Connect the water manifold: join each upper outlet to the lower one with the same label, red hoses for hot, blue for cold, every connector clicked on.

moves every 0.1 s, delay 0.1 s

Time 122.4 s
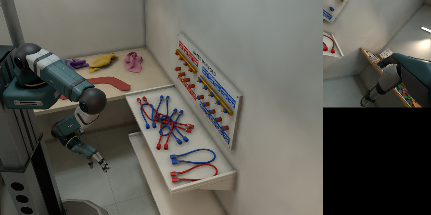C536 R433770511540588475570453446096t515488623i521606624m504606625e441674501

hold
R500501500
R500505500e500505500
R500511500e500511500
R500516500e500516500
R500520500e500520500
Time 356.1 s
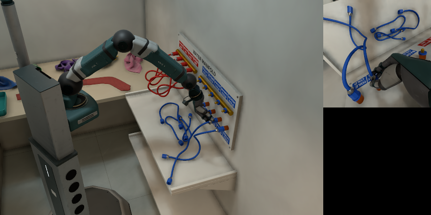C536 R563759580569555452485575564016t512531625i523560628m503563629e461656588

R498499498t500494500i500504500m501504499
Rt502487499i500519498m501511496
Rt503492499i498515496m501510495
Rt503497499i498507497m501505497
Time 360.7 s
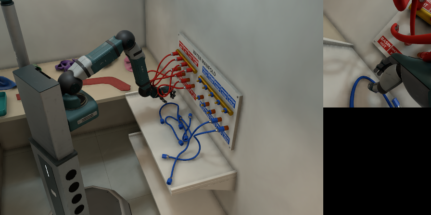C536 R513799683531592524573461556034t515522624i521571626m504572625e457677636

R500513500
R499523500
R494525499500499499500
R487518498500498499500
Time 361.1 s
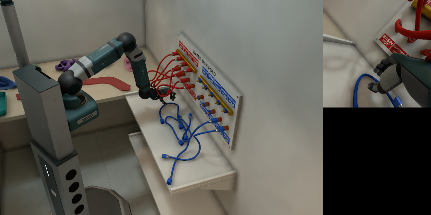C536 R513804683531592524573461556034t515522624i521571626m504572625e459682637

R478510497500498500500
R473503497500497500500
R470501497500497500500
R470500496500497500500
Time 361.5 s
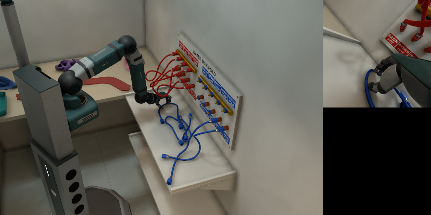C536 R505809682531592525571460558034t515523624i521571626m504572625e458685639

R470500493500497501500
R470500491500497500500t501498500
R471501490500497500500t501499500
R472501488
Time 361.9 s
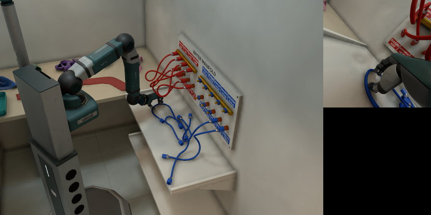C536 R492809679530592526568460561034t515523624i521571626m504572625e456683642

R473500486500498501500
R474500485
R475500483500499500500
R476500481
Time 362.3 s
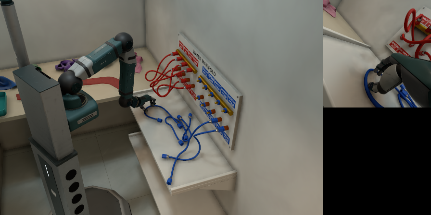C536 R481809673529592527567461563034t515523624i521571626m504572625e454683643

R479496482
R482491485
R489482491
R497476494498500500500
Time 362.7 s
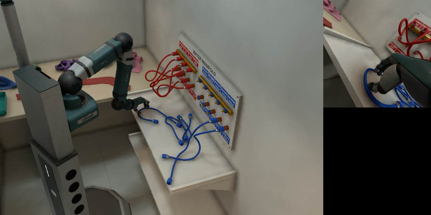C536 R471806665529592527567461563034t515523624i521571626m504572625e453681643

R510482483489498496500
R520494467480497493500
R526500458476496493500
R527501457475495494500
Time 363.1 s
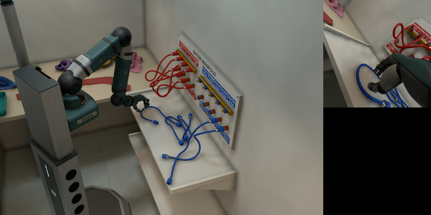C536 R475800658533593515563467570034t515522624i521571626m504572625e454673637

R524500461477495495500
R521500466481495497500
R516501474486496498500
R512501481490497499500
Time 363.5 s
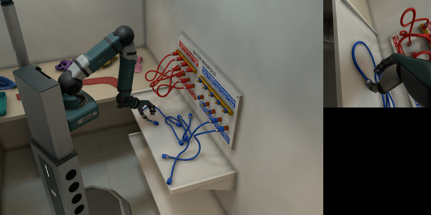C536 R485800641540591488555487582034t515522624i521571626m504572625e458667626

R507500489494498500500
hold
hold
R500500499
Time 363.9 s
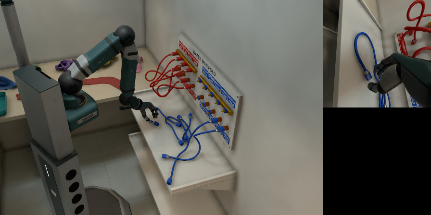C536 R488800636541589480553495585034t515522624i521571626m504572625e459665622

hold
hold
R507508505502503503500t500503500i500497500m500499500
R512515509504506506500t501513498i500491498m500496499
R511518509504505505500t500505499i500496499m500498499
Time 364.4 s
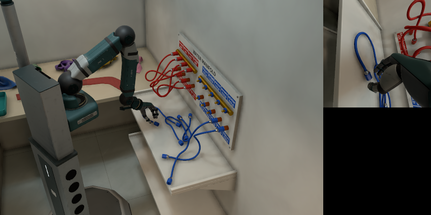C536 R489802636539590480554495584034t516523624i521571626m504572625e459666622

R506517505502503503500t501515496i500490497m500494498
R502515502t499494501i500504501m500500501
R501511501
R500507501t499490502i500507502
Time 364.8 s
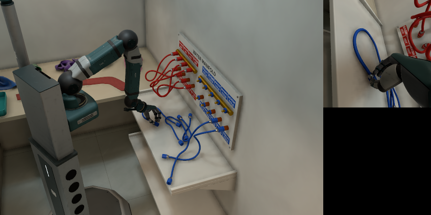C536 R492809639533592481559495581016t516534622i521563624m504567624e462672624

Rt500495501
Rt500499501
Ri500500501
Rt500508500i500493500m500493500
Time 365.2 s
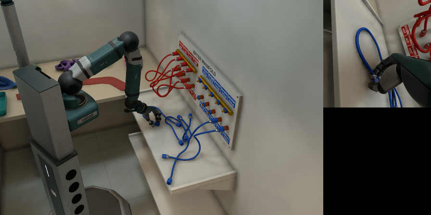C536 R492811639533592481559495581030t515524624i521569625m504569625e463674625

Rt500512500i500488500m500488500
Rt500511500i501489500
Rt500510499i501489499m500492499
Rt501515497i500488498m500488497
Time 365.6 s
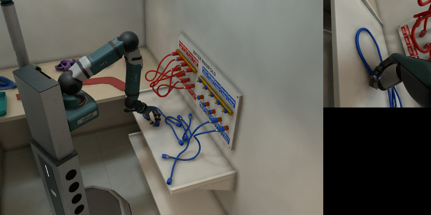C536 R492810639534592481559495581017t515530626i521562627m504562627e463674625

Rt501522495i499487497m500487496
Rt502528492
Rt502532489
Rt501532489
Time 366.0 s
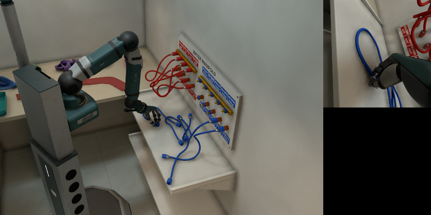C536 R492810639534592482559495581015t515530627i522559627m503560628e463673625

hold
hold
R501490499
R501477498501501500500
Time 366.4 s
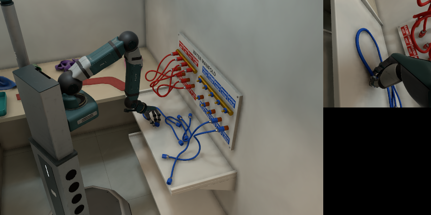C536 R492810639534592481559495581015t514531626i522560628m503561628e463673624

R503459493503504499500
R506448488505507499500
R511442483504509499500
R515441481502508499500
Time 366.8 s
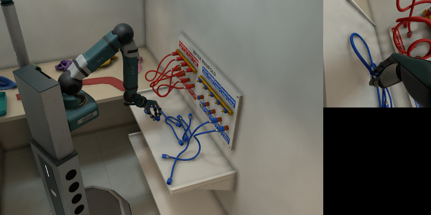C536 R493795636533593483563491577015t515532626i522561628m503562628e456659619

R518440484494501502500
R519440490485492506500
R519439494480486510500
R518439496480483511500
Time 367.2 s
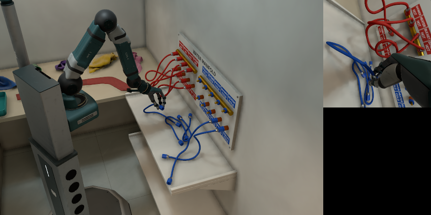C536 R500770630531592476564499577015t515532626i522561628m503562628e438638606

R519438496481482511500
R519438496484484511500
R519438495488487508500
R518438494493492503500
